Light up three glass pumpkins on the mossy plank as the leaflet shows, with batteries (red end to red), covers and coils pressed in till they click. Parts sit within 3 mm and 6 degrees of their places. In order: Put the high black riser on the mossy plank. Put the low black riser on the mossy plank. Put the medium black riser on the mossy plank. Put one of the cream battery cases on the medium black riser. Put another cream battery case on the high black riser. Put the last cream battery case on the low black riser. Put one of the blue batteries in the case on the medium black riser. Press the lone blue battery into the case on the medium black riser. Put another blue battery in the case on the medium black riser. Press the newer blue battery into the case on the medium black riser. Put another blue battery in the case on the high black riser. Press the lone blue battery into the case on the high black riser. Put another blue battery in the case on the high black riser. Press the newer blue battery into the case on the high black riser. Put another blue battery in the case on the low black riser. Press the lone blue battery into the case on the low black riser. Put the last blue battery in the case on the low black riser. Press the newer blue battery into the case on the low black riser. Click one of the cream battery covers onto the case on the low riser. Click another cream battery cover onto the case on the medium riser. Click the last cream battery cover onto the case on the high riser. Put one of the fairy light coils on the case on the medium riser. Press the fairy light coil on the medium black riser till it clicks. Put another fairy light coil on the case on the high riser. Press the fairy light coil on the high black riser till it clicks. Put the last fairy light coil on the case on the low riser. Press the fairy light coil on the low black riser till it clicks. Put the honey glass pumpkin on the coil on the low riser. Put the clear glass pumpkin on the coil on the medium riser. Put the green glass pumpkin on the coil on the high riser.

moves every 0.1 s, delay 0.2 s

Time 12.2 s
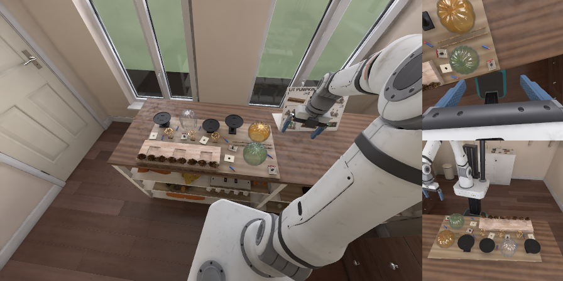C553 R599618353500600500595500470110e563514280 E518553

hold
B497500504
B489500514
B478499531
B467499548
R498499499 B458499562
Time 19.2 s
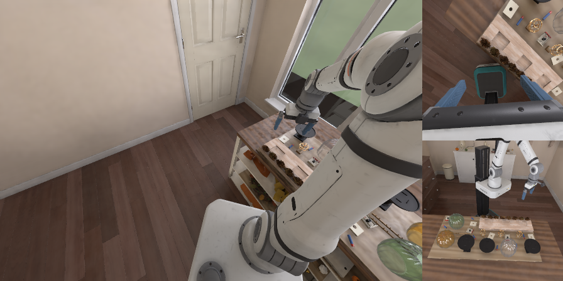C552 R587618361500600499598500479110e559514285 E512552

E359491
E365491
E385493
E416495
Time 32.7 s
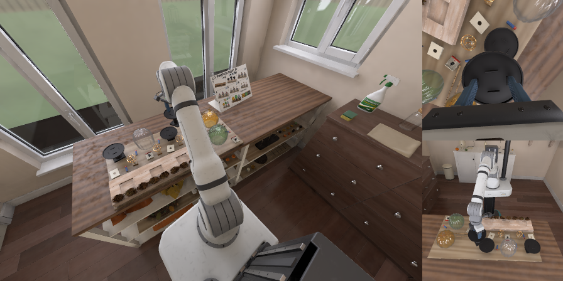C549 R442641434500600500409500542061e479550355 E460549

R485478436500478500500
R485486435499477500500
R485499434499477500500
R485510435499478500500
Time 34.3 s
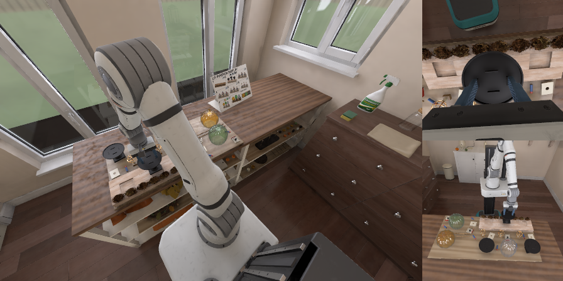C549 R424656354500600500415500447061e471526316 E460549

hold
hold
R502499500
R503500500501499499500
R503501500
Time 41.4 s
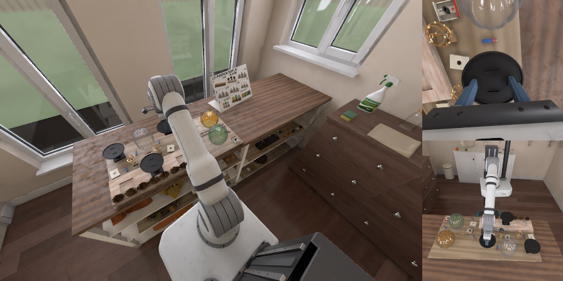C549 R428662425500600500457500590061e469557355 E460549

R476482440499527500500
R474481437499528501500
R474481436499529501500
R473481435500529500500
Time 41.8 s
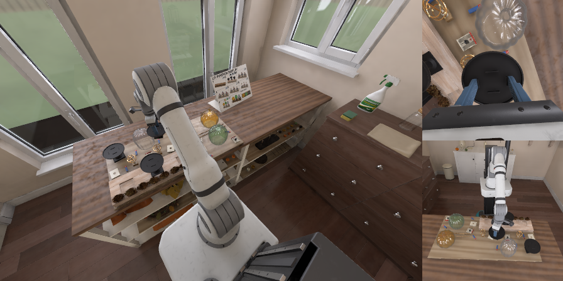C549 R419653405500600501488499599061e467543342 E460549

R473481435500529500500
R473482435499529500500
R474489436499529501500
R474499437499529501500
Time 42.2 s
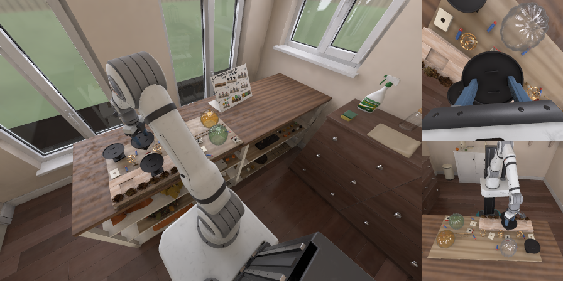C549 R408645378500600501529499596061e465533325 E460549

R475517441499527500500
R477532446499524500500
R480540454499521500500
R484539461500518501500
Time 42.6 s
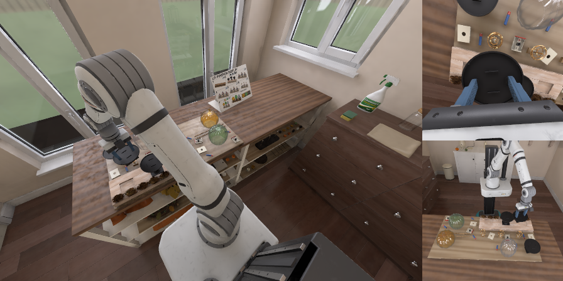C549 R398645352500600501566499575061e461530313 E460549

R488537471500513501500
R492534481500508500500
R496527492
R499518498
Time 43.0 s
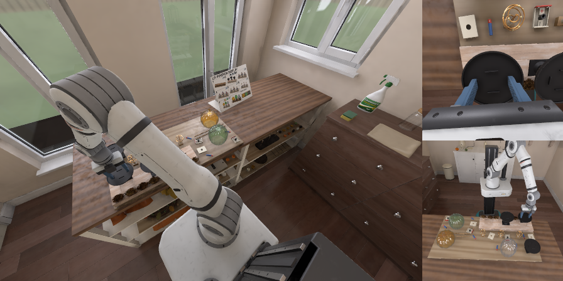C549 R391661335500600501583500556061e451535309 E460549

R500509500
R500502500
hold
hold
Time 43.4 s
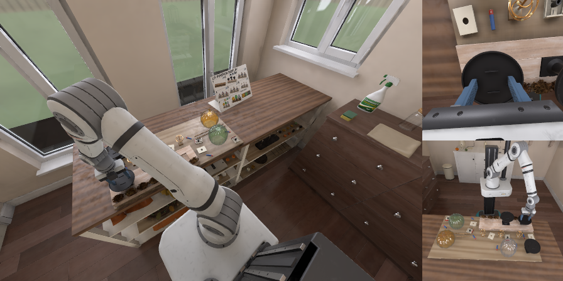C549 R390670332500600500585499553061e446540310 E460549

R501501500500501500500
R501504501
R501505500
R501505500
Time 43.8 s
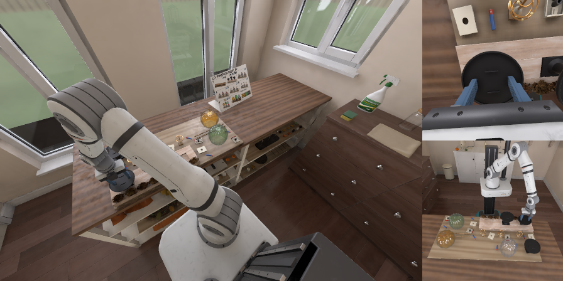C549 R390671332500600500585499553061e446540310 E460549

R501505500
R500505500
R500504500
R500504500
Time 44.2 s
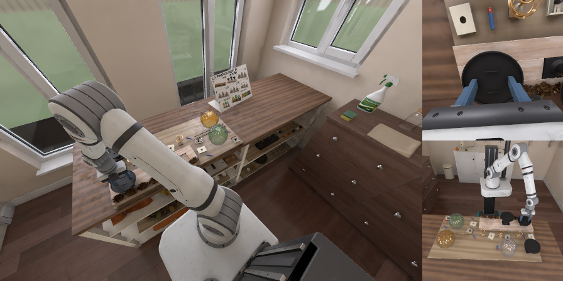C549 R390674333500600500585499553061e445542311 E460549

hold
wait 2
R500500500500500500510
R500500500500500500508
hold
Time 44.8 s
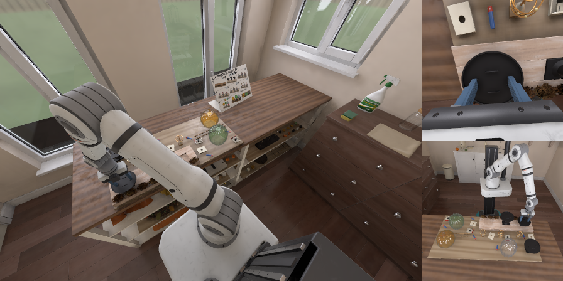C549 R390675333500600500585500553061e443543311 E460549

hold
hold
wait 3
R499489501
R498481504
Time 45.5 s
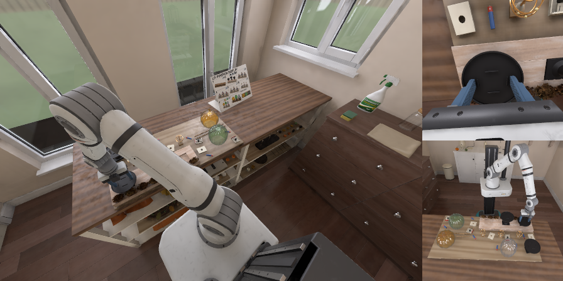C549 R390675333500600500585500553069e443543311 E460549

R492480512500499501500
R485486521500498500500
R475489534500497500500
R469490544500496500500
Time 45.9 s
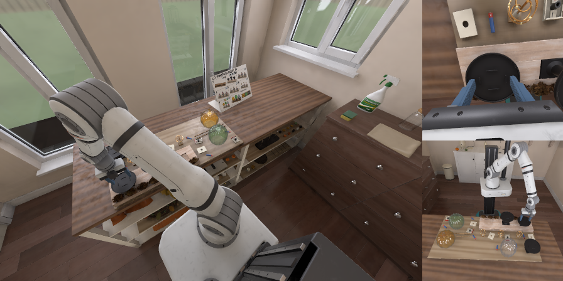C549 R388669335500600500585500553069e445541311 E460549

R464489552500495500500
R461489555500495500500
R461489555500495500500
R463489553500495500500
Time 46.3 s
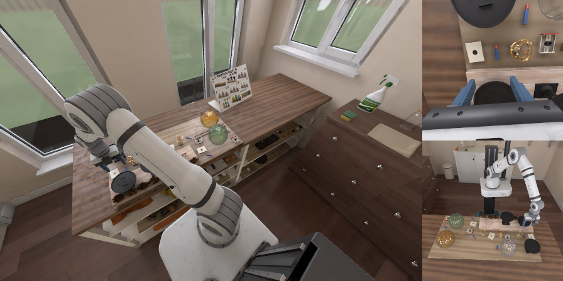C549 R376665352500600500582500558069e442549319 E460549

R468491546501496501500
R473494537501497501500
R480501527501498501500
R486509520500498500500
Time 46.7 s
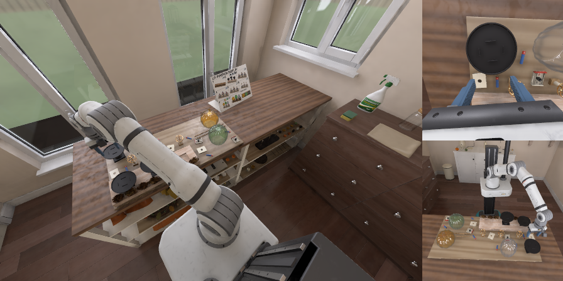C549 R361661374500600499577500563069e435567330 E460549

R492514510
R497514503
R499508500501500501500
hold
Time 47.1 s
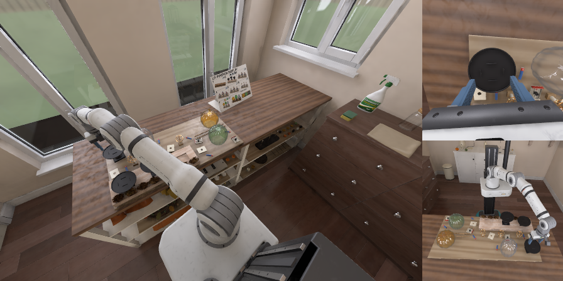C549 R354664382501600499576500565069e431583335 E460549

R500500500
hold
R500501500
R500510499500501500500
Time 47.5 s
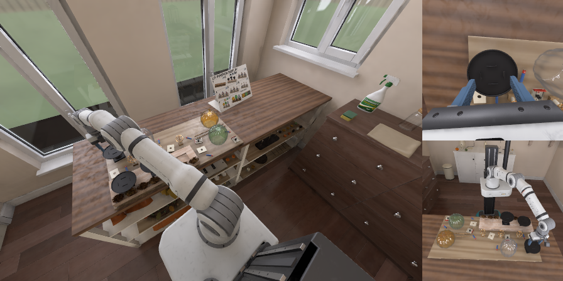C549 R354666383500600500576500565069e431583335 E460549

R500519499500502500500
R500521499500502500500
R500517500
R500509500
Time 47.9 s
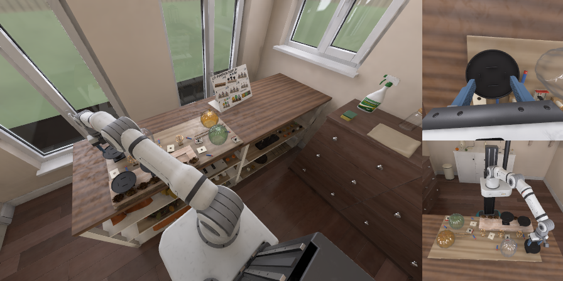C549 R354670382500600500576500564069e430585335 E460549

hold
hold
R501500500500500500480
hold
hold
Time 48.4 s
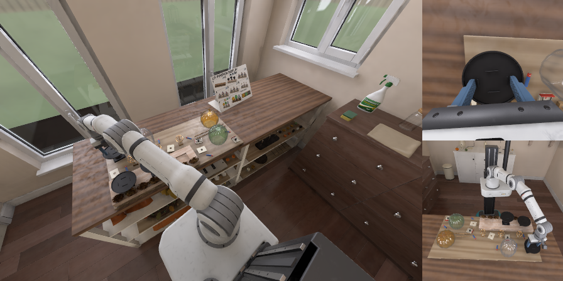C549 R354674382500600500577500564069e429588335 E460549

hold
hold
hold
R500489500
R500477500
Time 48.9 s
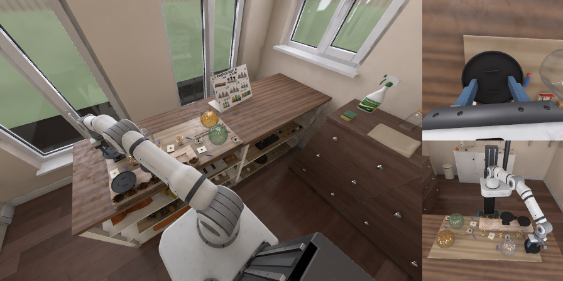C549 R354675382500600500577500564061e430588335 E460549

R501462500
R504454499
R513455498
R524462498500501500500
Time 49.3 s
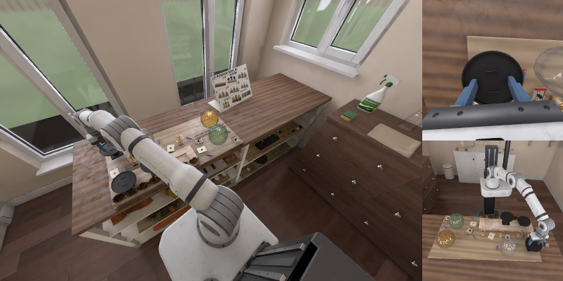C549 R354664382500600500577500564061e431583335 E460549

R537472498
R547480497500502500500
R557483496500502500500
R563483496500502500500
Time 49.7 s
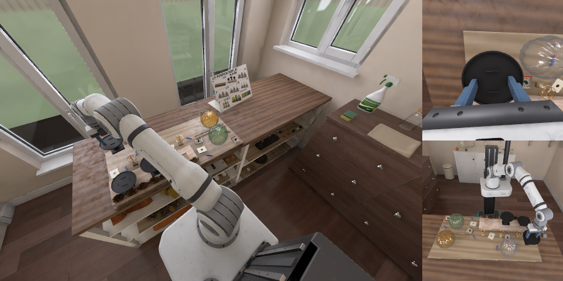C549 R366651382500600500578500563061e438565333 E460549

R566482495500503499500
R566483495499503499500
R565483495
R565484496500502500500
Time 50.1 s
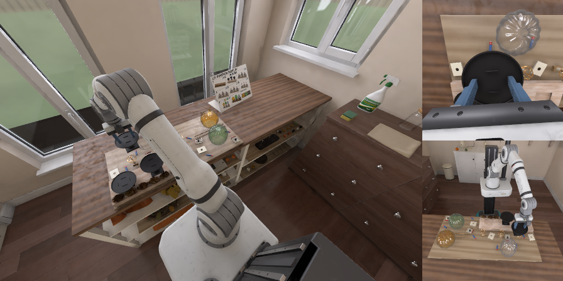C549 R392644380500600500580500560061e454543329 E460549

R565484496500503499500
R565487496500503499500
R564496496500502499500
R563508496500502499500
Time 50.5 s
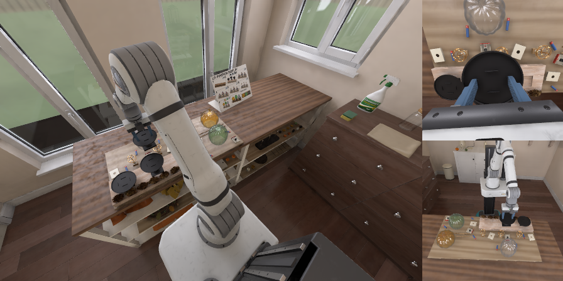C549 R419638378499600500582500557061e472528323 E460549

R558522497500502499500
R552533498500502500500
R545536498499502500500
R538533498
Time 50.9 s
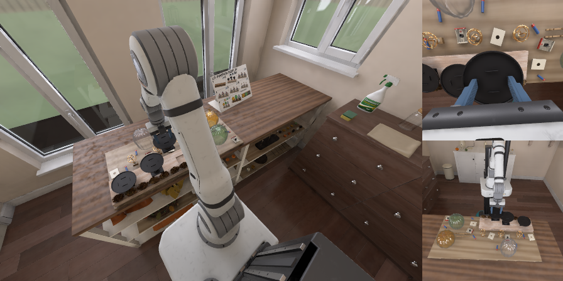C549 R445644377500600500584500555061e484522320 E460549

R527531498500501499500
R517529499
R508524499
R502516500
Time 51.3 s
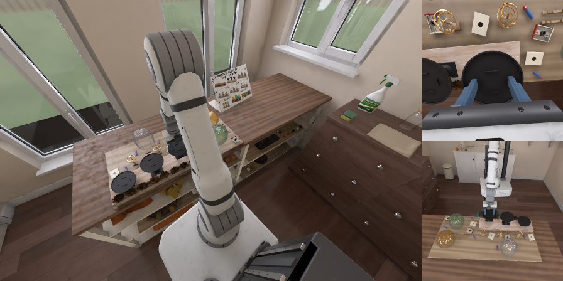C549 R459658376500600500585500553061e487524326 E460549

R500507500
R500501500
hold
hold
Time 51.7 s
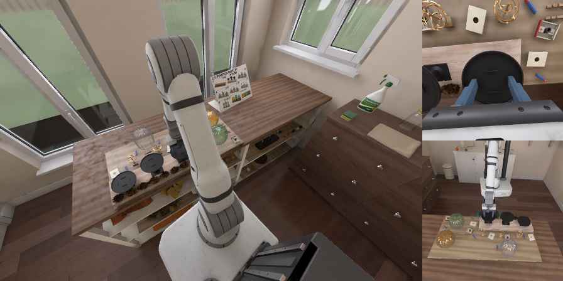C549 R460664376500600500585500553061e485527331 E460549

R499501499
R498503499501501500500
R499504499
R500503499
R500503499
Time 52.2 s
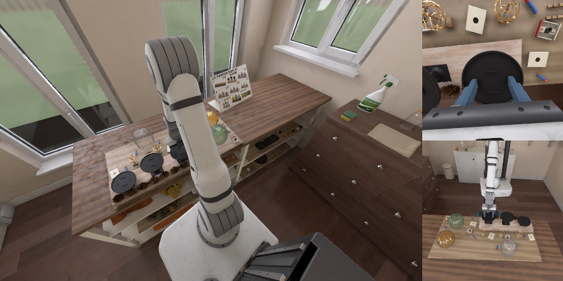C549 R460666376500600501585500552061e485528332 E460549

R500504500
R500505500
R500504500
R500502500
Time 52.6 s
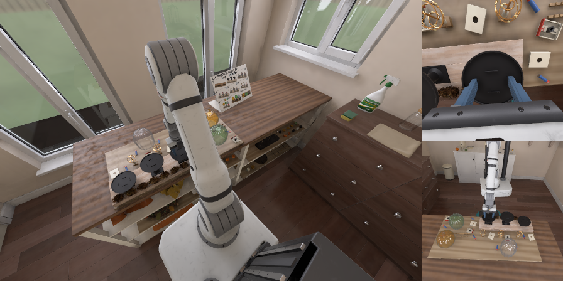C549 R460668376500600501585500552061e484529333 E460549

hold
hold
R500500499500500500510
R500500499500500500508
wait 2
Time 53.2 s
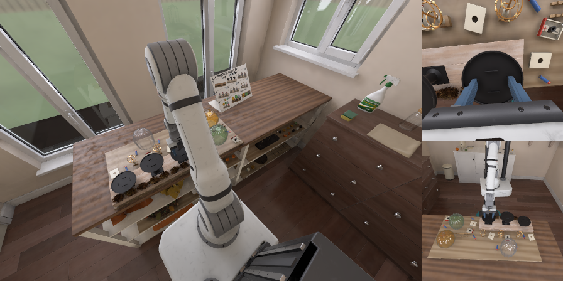C549 R460669376500600501585500552061e483530334 E460549

hold
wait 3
R502490501501499500500
R505481502501497500500
R514479506500493500500
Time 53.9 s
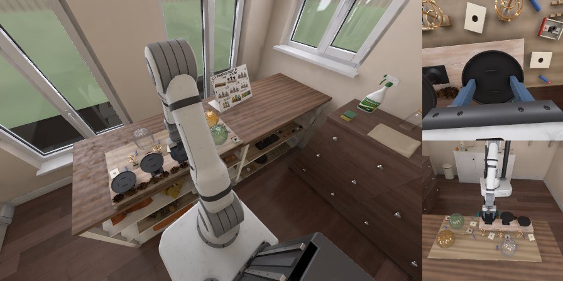C549 R460669376500600501585500552069e483530334 E460549

R525484512500488500500
R539487520500481500500
R550486525500475500497
R558485528500471499500
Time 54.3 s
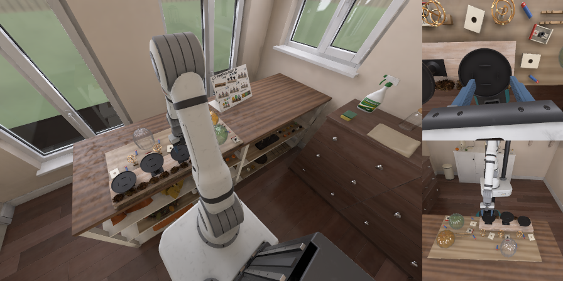C549 R465661379500600501580499561069e489526330 E460549

R561485530500469498500
R562485531500468498500
R562485531500468499500
R562485531500469499500
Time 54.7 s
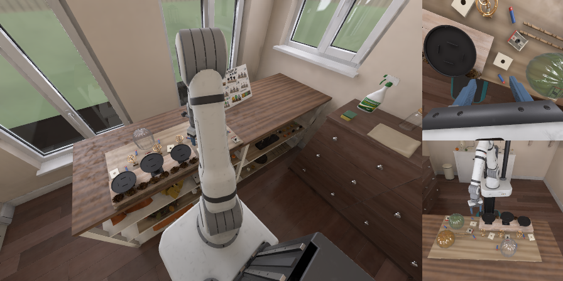C549 R488655390499600501549500587066e501524332 E460549

R562488531500469499497
R561500530500469498500
R560515530501469498500
R556530528500471499500
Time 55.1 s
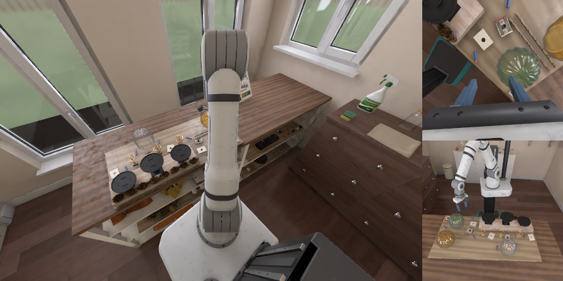C549 R514649403499600500506500600063e513526336 E460549

R550540525500475499500
R543543522500478499500
R536542518501481499500
R525541513501487499500
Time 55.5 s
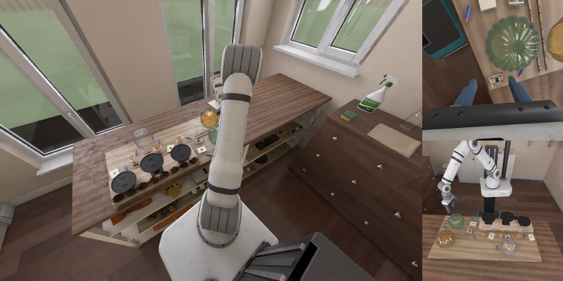C549 R537660414499600499465500594063e525537348 E460549

R515540508501492500500
R506532504
R502521501
R500510500
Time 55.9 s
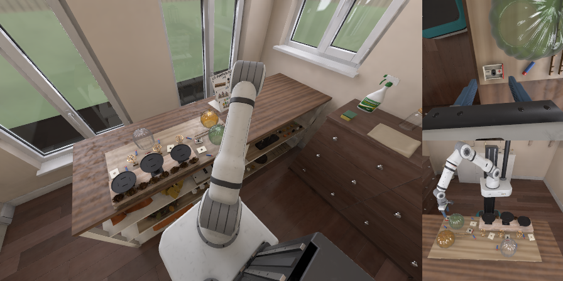C549 R548677420499600500447500584063e533550359 E460549

R499503500500500499500
hold
hold
R499509500
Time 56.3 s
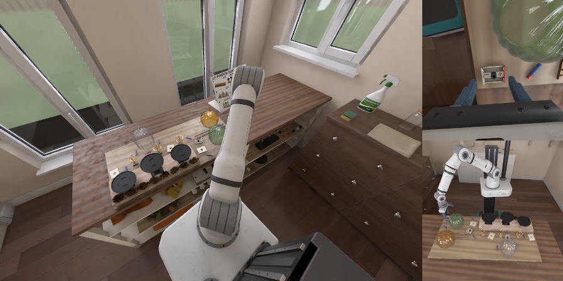C549 R549683420500600500446500584063e534553361 E460549

R498518501
R497520501
R499514501
R500508500
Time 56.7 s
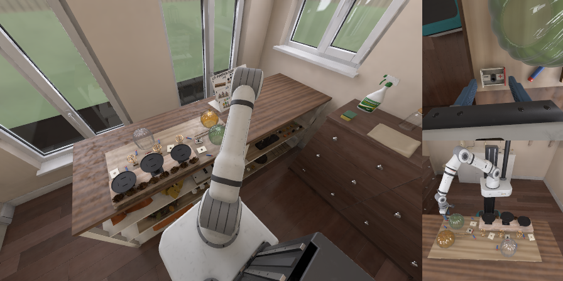C549 R548686420500600500446500584063e534556363 E460549

hold
hold
R500499499500501500479
hold
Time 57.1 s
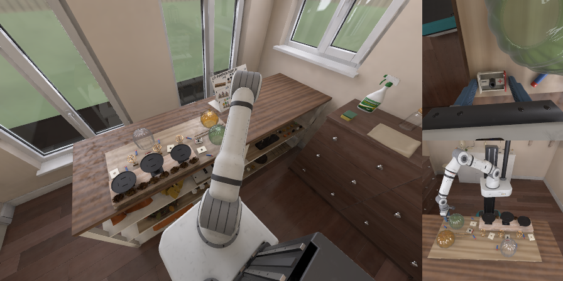C549 R548691421500600500446500584063e534558365 E460549

R500500500500500500500
hold
hold
R500500500
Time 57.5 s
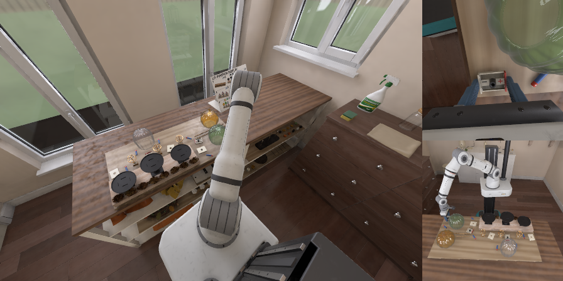C549 R548690421500600500446500584053e534558365 E460549

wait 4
R500501500
hold
hold
R500491500
R500478500
R497461498500502500500
R492450496500504500500
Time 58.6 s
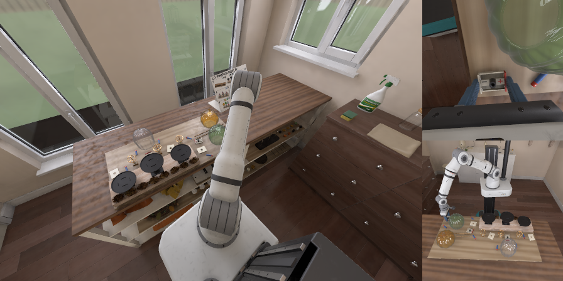C549 R548689420500600500446500584053e534557364 E460549

R483445492500508500500
R475446488500512501500
R466455482499517501500
R459467479499521501500
